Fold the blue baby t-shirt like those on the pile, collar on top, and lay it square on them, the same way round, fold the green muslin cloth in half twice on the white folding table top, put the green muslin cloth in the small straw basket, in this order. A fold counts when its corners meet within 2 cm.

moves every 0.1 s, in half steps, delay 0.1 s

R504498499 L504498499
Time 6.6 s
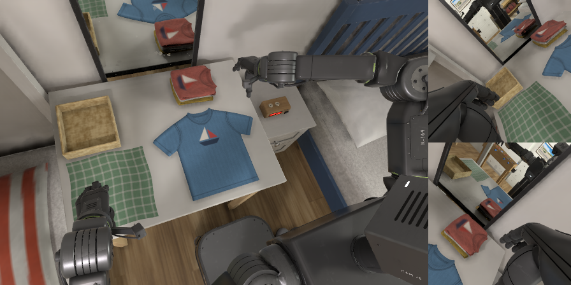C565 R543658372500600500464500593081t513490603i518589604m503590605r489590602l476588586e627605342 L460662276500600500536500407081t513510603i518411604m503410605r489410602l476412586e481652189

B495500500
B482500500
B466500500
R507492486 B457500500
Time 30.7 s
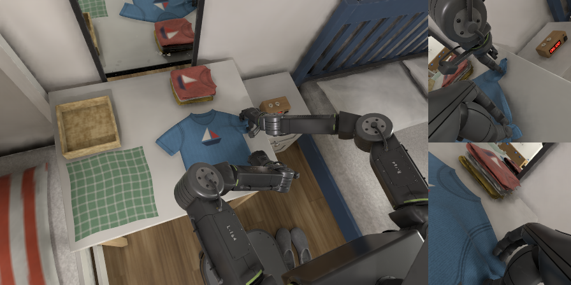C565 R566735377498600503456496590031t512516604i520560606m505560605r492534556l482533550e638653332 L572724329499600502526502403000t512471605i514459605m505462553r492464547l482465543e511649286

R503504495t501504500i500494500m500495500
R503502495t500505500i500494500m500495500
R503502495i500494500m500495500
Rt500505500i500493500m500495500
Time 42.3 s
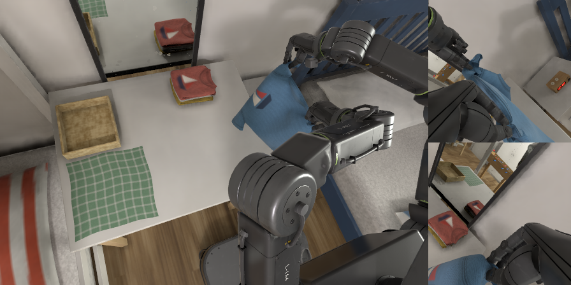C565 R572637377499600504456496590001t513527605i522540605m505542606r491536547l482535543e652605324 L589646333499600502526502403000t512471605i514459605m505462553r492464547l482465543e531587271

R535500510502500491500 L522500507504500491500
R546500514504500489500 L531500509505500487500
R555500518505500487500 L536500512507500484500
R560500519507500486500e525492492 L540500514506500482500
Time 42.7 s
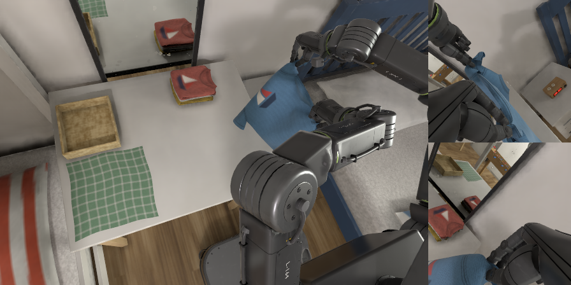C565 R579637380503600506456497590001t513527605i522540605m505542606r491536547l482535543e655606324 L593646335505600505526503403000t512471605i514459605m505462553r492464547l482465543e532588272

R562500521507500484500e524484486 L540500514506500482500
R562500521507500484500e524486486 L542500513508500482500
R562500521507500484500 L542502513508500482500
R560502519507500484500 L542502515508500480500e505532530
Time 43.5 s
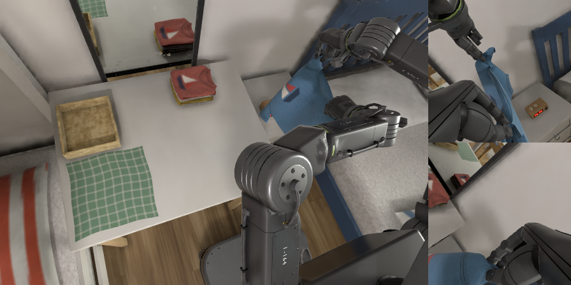C565 R600639388521597513455498589001t513527605i522540605m505542606r491536547l482535543e664604321 L609648342526596513527505404000t512471605i514459605m505462553r492464547l482465543e535595279

R537548508505500487500 L531544511508500482500e495570542
R528558506504500489500 L525554509507500484500e496570538
R519560502504500491500 L518558506505500487500e500552527
R502560498501500496500 L504558499e500534516
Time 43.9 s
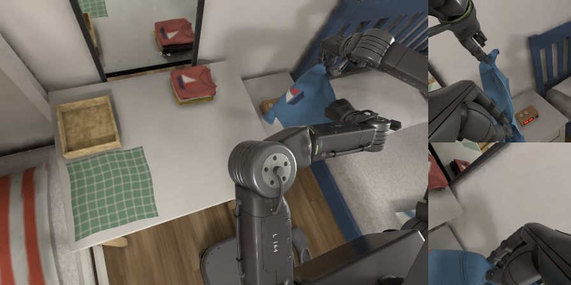C565 R607648390528595516455499589001t513527605i522540605m505542606r491536547l482535543e668606321 L614655345536592516527506404000t512471605i514459605m505462553r492464547l482465543e535606286

R483554489 L490554492502500498500
R463544484498500502500 L474544485499500504500
R448534479499500504500 L463536482497500507500
R441526476497500507500 L457526481498500509500
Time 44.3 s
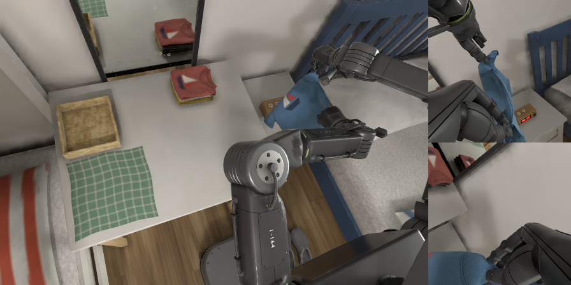C565 R604657389529594516455499589001t513527605i522540605m505542606r491536547l482535543e668609323 L613664344537591517527507404000t512471605i514459605m505462553r492464547l482465543e533610288

R437520475497500507500 L456524479498500509500
R437518475497500507500 L454520480496500509500
R437516475499500506500 L456520479495500507500
R437516475499500506500 L454518480496500509500e471496490
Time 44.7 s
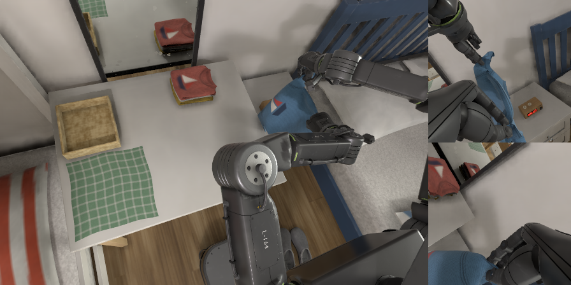C565 R595660386526595514455499589001t513527605i522540605m505542606r491536547l482535543e662610325 L606668341533593516527507404000t512471605i514459605m505462553r492464547l482465543e528611287

R437518473497500507500 L452520478496500509500e471494488
R437518473497500507500 L452520476496500509500e473494488
R439520473497500507500 L450520477496498509500
R439520475498500509500 L450522477496500509500
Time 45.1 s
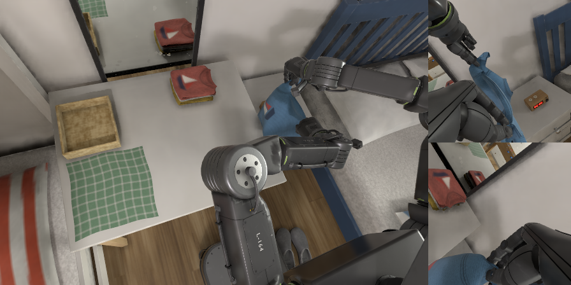C565 R584663382523596513456498590001t513527605i522540605m505542606r491536547l482535543e655611327 L599671338529595514527506404000t512471605i514459605m505462553r492464547l482465543e523610285

R439520475498500509500 L448522477496500509500
R439518475498500509500 L448522477496500509500
R439520475498500509500 L446520477496500511500
R439518473496498509500 L445518475496500511500e465496481
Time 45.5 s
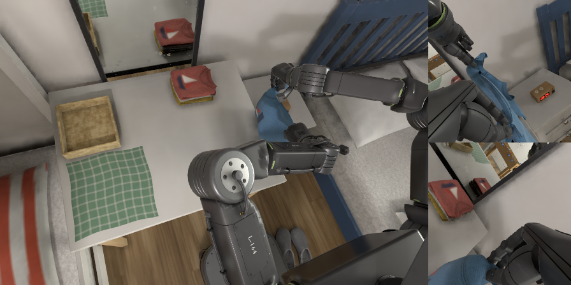C565 R574667378519598512456498590001t513527605i522540605m505542606r491536547l482535543e648612328 L590675334524596512527505404000t512471605i514459605m505462553r492464547l482465543e517611283

R439518473496498509500 L443518474496500511500e467492479
R439516475496500509500 L443518474496500509500
R441516474498500509500 L443518474496500509500
R445514475498500509500 L448516477496500509500
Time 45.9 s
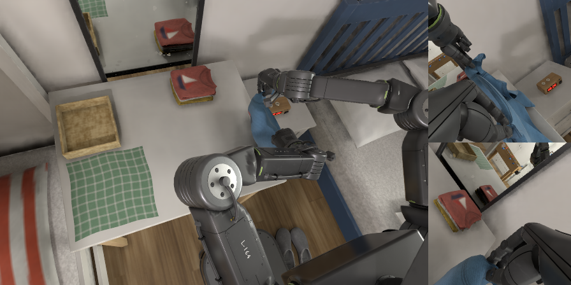C565 R562671374513599509456498590001t513527605i522540605m505542606r491536547l482535543e641614328 L579679330518598509526505404000t512471605i514459605m505462553r492464547l482465543e512610279

R452512480498500509500e463506498 L454512480496500509500
R463508484 L464508486
R475504487499500506500 L475506487499500504500
R486502491 L486504491499500504500
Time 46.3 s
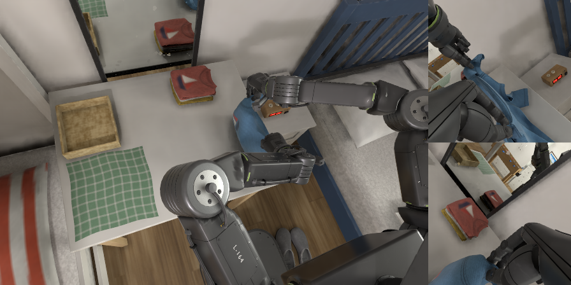C565 R554673371509599508456497590001t513527605i522540605m505542606r491536547l482535543e634615328 L571681327514599508526504404000t512471605i514459605m505462553r492464547l482465543e506610276

R495500495
hold
hold
hold
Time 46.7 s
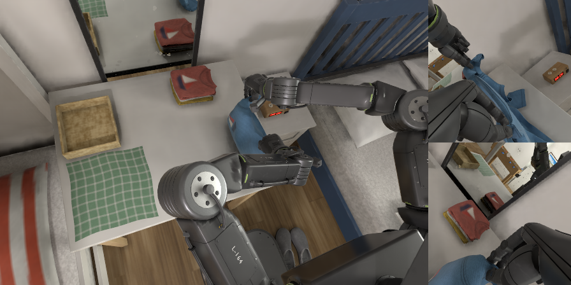C565 R553673370508599508456496590001t513527605i522540605m505542606r491536547l482535543e633615328 L570682326512599507526504404000t512471605i514459605m505462553r492464547l482465543e505610275

hold
hold
hold
hold
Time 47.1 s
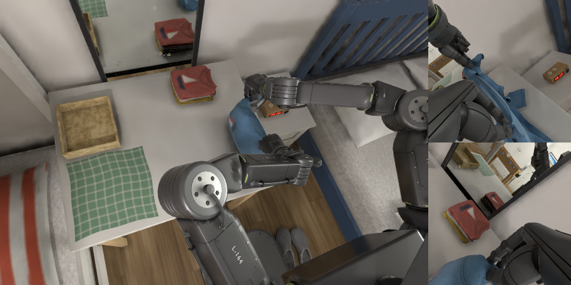C565 R553673370508599508456496590001t513527605i522540605m505542606r491536547l482535543e633615328 L570682326512599507526504404000t512471605i514459605m505462553r492464547l482465543e505610275

hold
hold
hold
hold
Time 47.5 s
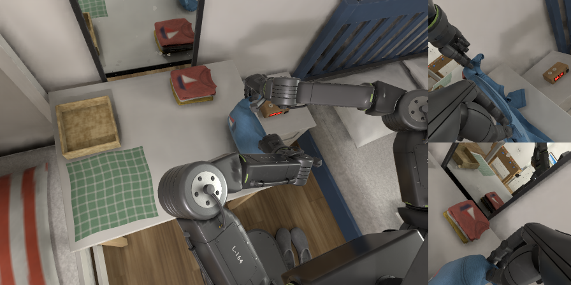C565 R553673370508599508456496590001t513527605i522540605m505542606r491536547l482535543e633615328 L570682326512599507526504404000t512471605i514459605m505462553r492464547l482465543e505610275

hold
hold
hold
hold
hold
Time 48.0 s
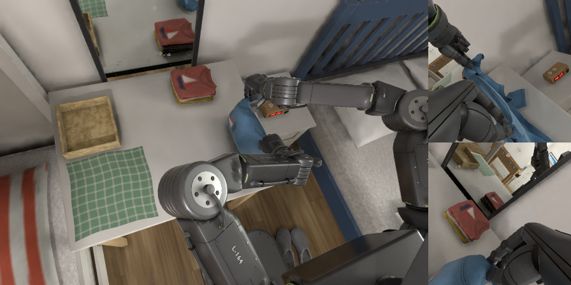C565 R553673370508599508456496590001t513527605i522540605m505542606r491536547l482535543e633615328 L570682326512599507526504404000t512471605i514459605m505462553r492464547l482465543e505610275

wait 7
R495502495 L495500495
R490504494 L488504494
R481510490498500502500 L477510491500500502500
R473514488 L471514488498500502500
R463520484497500505500 L462518484499500504500e476506483
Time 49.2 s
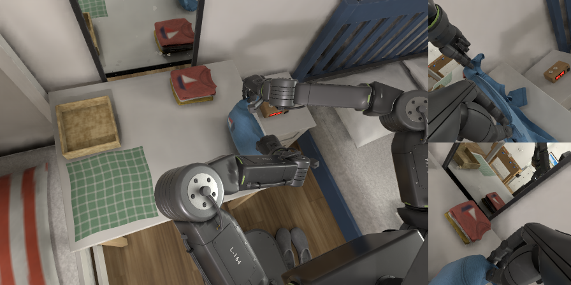C565 R551674369507599507456497590001t513527605i522540605m505542606r491536547l482535543e632616328 L568683325512599507526504404000t512471605i514459605m505462553r492464547l482465543e504610275

R457522481 L454522480497500505500e473506479
R454526480497500507500 L452526478e470510478
R454528478 L450528479497500505500
R454530478499498506500 L450530479499500504500
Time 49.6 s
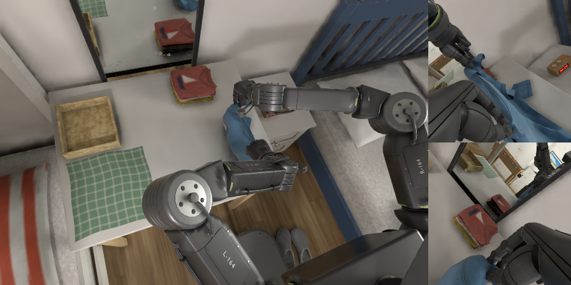C565 R544679366505600506456497590001t513527605i522540605m505542606r491536547l482535543e626619328 L560687322509599506526503403000t512471605i514459605m505462553r492464547l482465543e499612271

R454530480499500506500 L450532480499500506500
R454530480499500506500 L452532480499500506500
R454530480497500507500 L452532480497500507500
R456532479 L454534480e472518478
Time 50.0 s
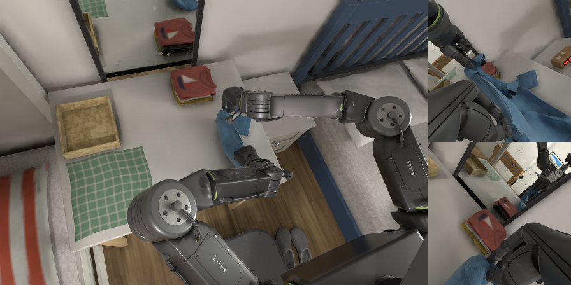C565 R536684363502600505456496590001t513527605i522540605m505542606r491536547l482535543e619623327 L551692319506600505526504403000t512471605i514459605m505462553r492464547l482465543e493615267

R457532481497498507500 L454534480497500505500
R457534481 L454536480e467532473
R457534481499498506500e463542490 L457536481499500504500e460546470
R457536481499498506500e465552491 L457538481499500504500e462548468
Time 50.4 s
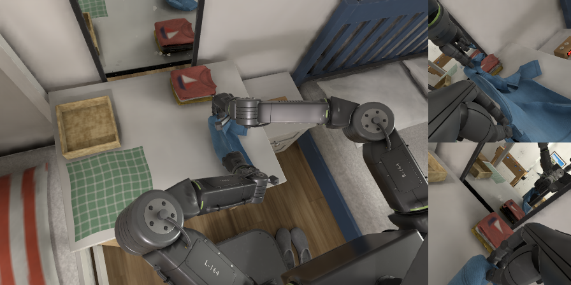C565 R528690360499600503456497590001t513527605i522540605m505542606r491536547l482535543e613627325 L543698316504600504526503403000t512471605i514459605m505462553r492464547l482465543e488618263

R457536481499496506500e470560493 L457538481499500504500e463550465
R459538483499494506500e471562490 L457540481499500504500e465554463
R461538482499494506500e471562490 L459540483
R461538482499492506500e474562485 L461542482499500504500e472548465
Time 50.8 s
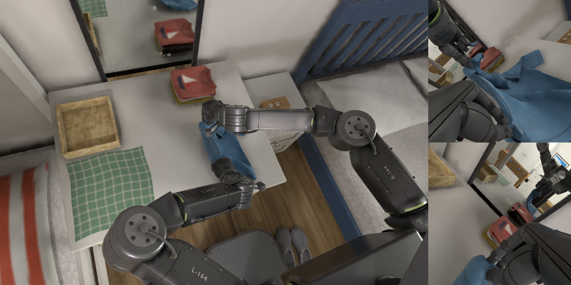C565 R520696357496600502454496589001t513527605i522540605m505542606r491536547l482535543e607636323 L536705313502600503525503403000t512471605i514459605m505462553r492464547l482465543e482627257

R461538482499490506500e474562483 L462542484e471550462
R463540482499490506500e473562479 L463544484e474556459
R463540484499490506500e472560476 L463542484498498502500e478554458
R468538485499490506500e472556476 L468540485
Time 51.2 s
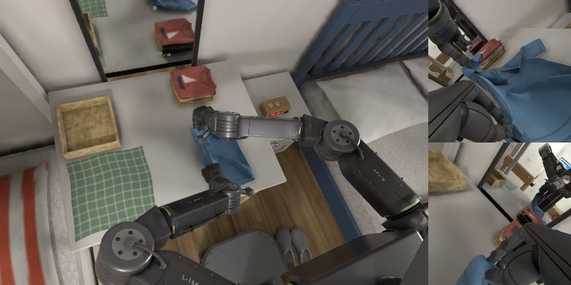C565 R513703354493600501449495586001t513527605i522540605m505542606r491536547l482535543e603646321 L529713310501600503525502403000t512471605i514459605m505462553r492464547l482465543e477635250

R473532488499490506500 L472534486499500504500
R481524490 L479526490
R488518492501496504500 L486520493
R492510494 L493510495
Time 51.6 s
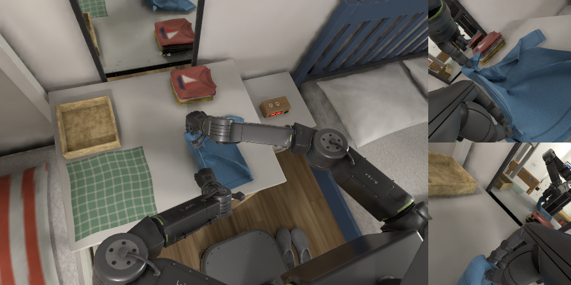C565 R508708352490600500445495583001t513527605i522540605m505542606r491536547l482535543e599653317 L524718308499600502525502403000t512471605i514459605m505462553r492464547l482465543e475641245

L497504497
hold
hold
hold
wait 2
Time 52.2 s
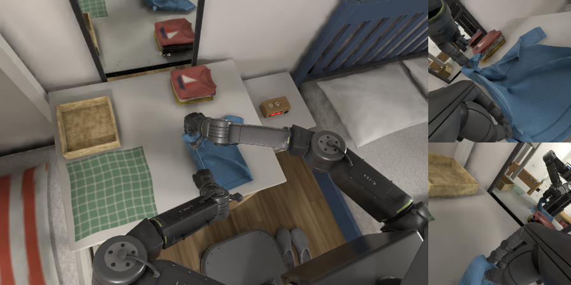C565 R507710352490599500445494583001t513527605i522540605m505542606r491536547l482535543e598654316 L523719308499600502525502403000t512471605i514459605m505462553r492464547l482465543e475642244

R506498499 L504498499
R508498498500498500500
hold
L504498499
R502496498500500500500
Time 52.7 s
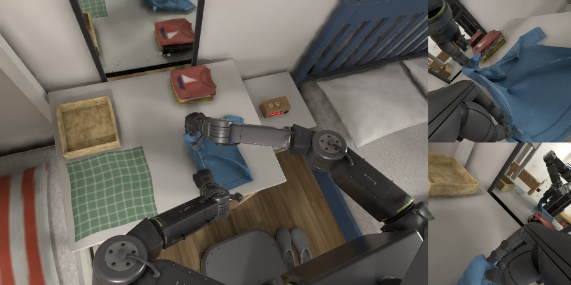C565 R507710352490599500444494583001t513527605i522540605m505542606r491536547l482535543e599654316 L523719308499600502525502403000t512471605i514459605m505462553r492464547l482465543e475642244

hold
hold
R504498499
hold
hold
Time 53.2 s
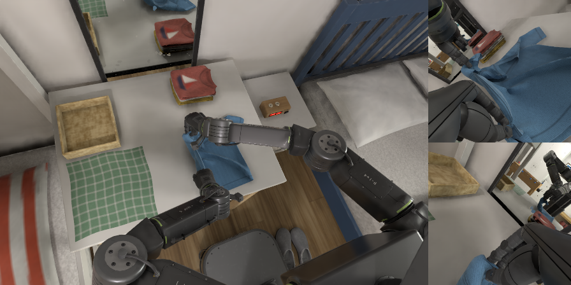C565 R507709352490599500444494583001t513527605i522540605m505542606r491536547l482535543e598654316 L523719308499600502525502403000t512471605i514459605m505462553r492464547l482465543e475642245

hold
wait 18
R506498499 L504500499 B500501500
R510498498 L508500500 B501502500
R514498499 L513498501 B501504500
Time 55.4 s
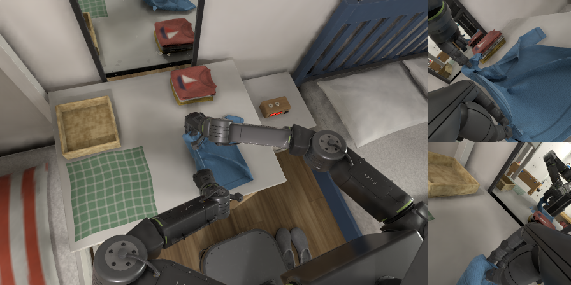C565 R507709352490599500444494583001t513527605i522540605m505542606r491536547l482535543e598654316 L523719308499600502525502403000t512471605i514459605m505462553r492464547l482465543e475642245

R516498498 L516498500 B502506500
R520498499 L520498499 B502508500
R525498501 L525498501 B503509500
R529498502 L529498502 B503511500
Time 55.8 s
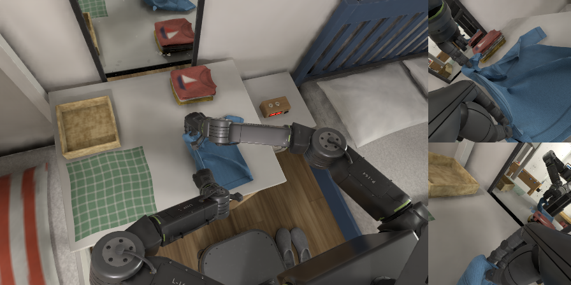C565 R507709352490599500444494583001t513527605i522540605m505542606r491536547l482535543e599654318 L523719308499600502525502403000t512471605i514459605m505462553r492464547l482465543e473642246

R533498503 L531498501 B503512500
R535498500 L535500500 B503513500
R537498500 L537500500 B504514500
R541498501 L542498503 B504515500
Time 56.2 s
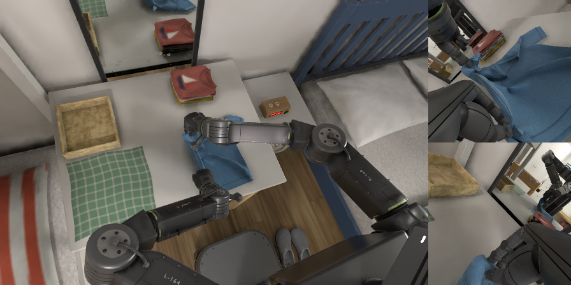C565 R507709352490599500444494583001t513527605i522540605m505542606r491536547l482535543e599654321 L522719308499600502526502403000t512471605i514459605m505462553r492464547l482465543e470643250

R542500503 L542498503e521500540 B505516500
R544500502 L544498502 B505516500
R546498502 L544498502 B505517500
R546498502 L544500502 B504517500
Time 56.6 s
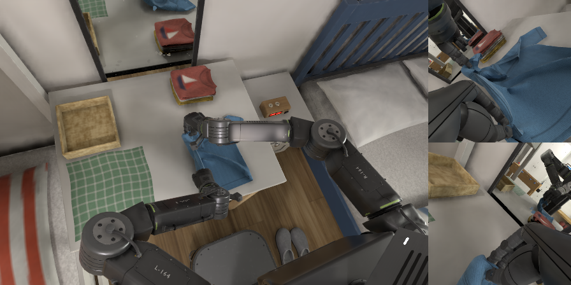C565 R507709352490599500444494583001t513527605i522540605m505542606r491536547l482535543e599653324 L522719308499600502526502403000t512471605i514459605m505462553r492464547l482465543e466644256

R546498502 L543498500 B504517500
R543498500 L543498500 B504516501
R542498503 L544498502 B505515501
R540498503 L542500503 B504515500
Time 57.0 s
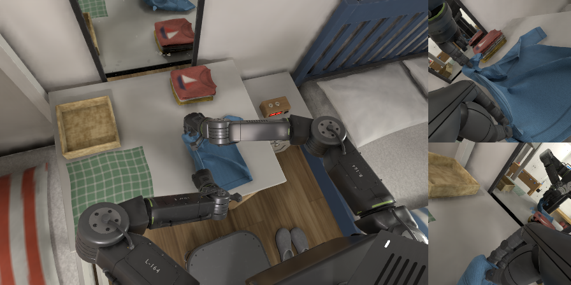C565 R506709352490599500444494583001t513527605i522540605m505542606r491536547l482535543e599653326 L522719308499600502526502403000t512471605i514459605m505462553r492464547l482465543e463646261

R540498503 L540500503 B504514500
R537498500 L535498502e525504529 B504513500
R533498499 L531498501e520502524 B504512500
R529500502 L529498502e519502522 B503510500
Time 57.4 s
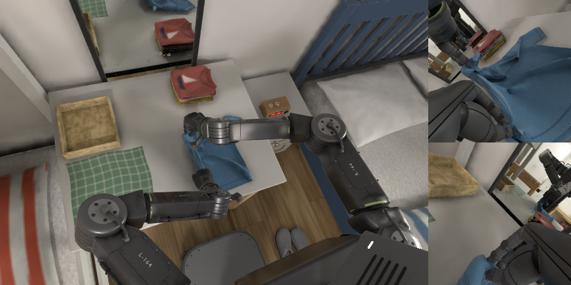C565 R507709352490599500444494583001t513527605i522540605m505542606r491536547l482535543e599652328 L522719308499600502526502403000t512471605i514459605m505462553r492464547l482465543e461648265

R525498501 L525498501e519504518 B502509500
R523498501 L522498499e518504516 B502507500
R518498500 L518498500 B501506500
R514500499 L512500499 B501504500
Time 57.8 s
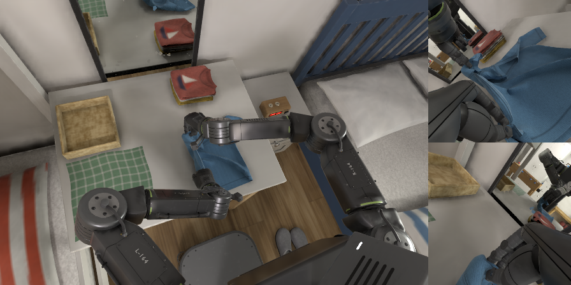C565 R507709352490599500444494583001t513527605i522540605m505542606r491536547l482535543e599652328 L523719308499600502526502403000t512471605i514459605m505462553r492464547l482465543e460648269

hold
hold
R504498499 L504498499
hold
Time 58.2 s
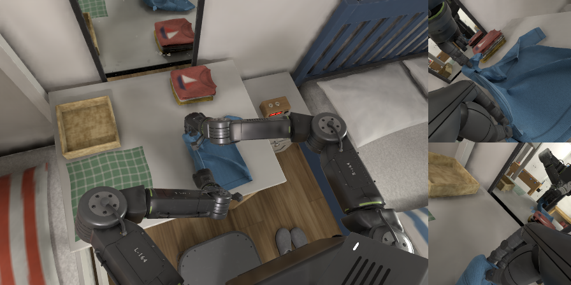C565 R507709352490599500444494583001t513527605i522540605m505542606r491536547l482535543e600652328 L523719308499600502526502403000t512471605i514459605m505462553r492464547l482465543e460648269

hold
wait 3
R497500497 L500500498
R490502494 L495500497502500498500e497492497
R482506492502498500500 L490502494e495488495
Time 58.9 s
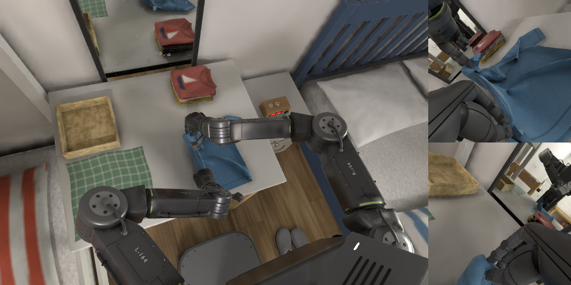C565 R507709352490599500444494583001t513527605i522540605m505542606r491536547l482535543e600652329 L523719308499600502526502403000t512471605i514459605m505462553r492464547l482465543e460648270

R473508490 L486504493501500496500
R466512487502496498500 L484506491501500496500
R459514483503496495500 L479508490503500493500
R457516483503494493500 L479508488503500493500
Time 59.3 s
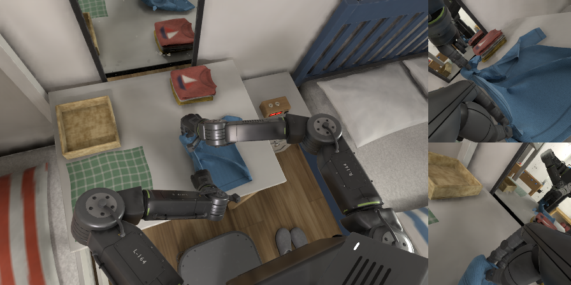C565 R503711351490600500443494582001t513527605i522540605m505542606r491536547l482535543e596653328 L521720308501600503526502403000t512471605i514459605m505462553r492464547l482465543e459647268

R455518483505494493500 L477510489504500491500
R455520483505494493500 L479510488504500491500
R455524483505494493500 L479510490504500491500
R457524483504494491500 L479510490502500491500
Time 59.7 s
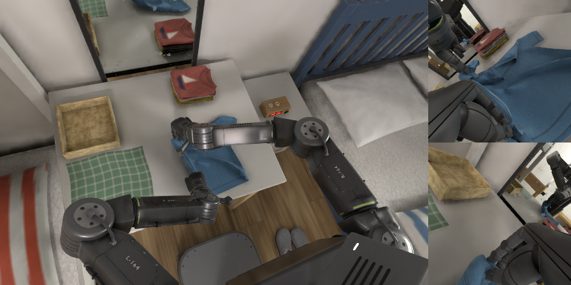C565 R496714348495600502440495580001t513527605i522540605m505542606r491536547l482535543e587654325 L517722306506600505526503403000t512471605i514459605m505462553r492464547l482465543e454648262

R457526483504492491500e442524468 L477510491503500493500
R460526485506492488500e443532464 L479512490502500491500
R460530486505492487500e441540456 L479512490504500491500
R462532486507492484500e438538451 L479512490504500491500
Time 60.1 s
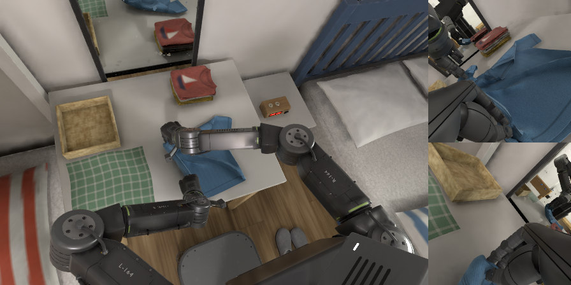C565 R488719346501600504437497577001t513527605i522540605m505542606r491536547l482535543e577657320 L514724305510599506526503403000t512471605i514459605m505462553r492464547l482465543e450649256

R464534486506490482500e432530446 L481510490505500493500
R468532487506490482500 L484510491503500493500
R473526490507492484500 L488508492503500493500
R481520490506494488500 L491508496
